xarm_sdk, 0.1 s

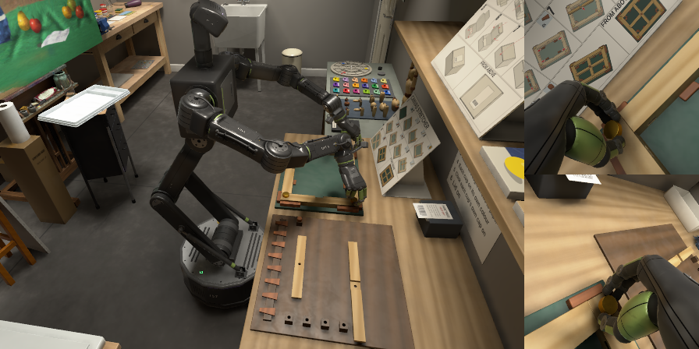R 617 -177 52, 0 -1 -100, 58 -82 1, 24, tips 14 29 124, 24 68 125, 6 68 125, -10 43 56, -22 42 51. L 603 176 52, -1 0 -100, -98 22 1, 22, tips 15 -32 123, 23 -67 125, 6 -72 125, -10 -42 56, -22 -42 51. Base. Camera 470 -1186 926, -16 77 -61, 98 18 -3
right.set_servo_cartesian([617.4, -177.3, 51.9, 179.7, 0.1, 35.2])
right.set_gripper_position(212)
right.move_thumb(13.9, 28.8, 124.1)
right.move_index(24.3, 67.6, 125.2)
right.move_middle(5.8, 67.8, 125.4)
right.move_ring(-10.5, 43.1, 55.8)
right.move_little(-22.0, 41.9, 51.0)
left.set_servo_cartesian([602.6, 176.0, 52.5, 179.4, -0.1, -102.7])
left.set_gripper_position(198)
left.move_thumb(15.2, -32.1, 123.3)
left.move_index(23.4, -67.0, 124.9)
left.move_middle(6.2, -72.0, 124.8)
left.move_ring(-10.4, -42.4, 55.9)
left.move_little(-21.9, -41.6, 51.0)
base.move(0.0, 0.0, 0.0)

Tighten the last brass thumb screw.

right.set_servo_cartesian([616.2, -179.0, 51.6, 180.1, 0.0, 58.2])
right.set_gripper_position(252)
right.move_thumb(13.9, 25.8, 124.1)
right.move_index(23.8, 69.2, 125.2)
right.move_middle(5.8, 69.2, 125.3)
right.move_ring(-10.2, 42.8, 55.8)
right.move_little(-21.8, 41.9, 51.5)
left.set_servo_cartesian([604.9, 174.4, 52.2, 179.7, 0.3, -78.3])
left.set_gripper_position(207)
left.move_thumb(15.5, -31.2, 123.2)
left.move_index(23.4, -68.1, 124.9)
left.move_middle(6.2, -72.5, 124.7)
left.move_ring(-10.6, -42.6, 55.7)
left.move_little(-21.4, -41.6, 50.9)
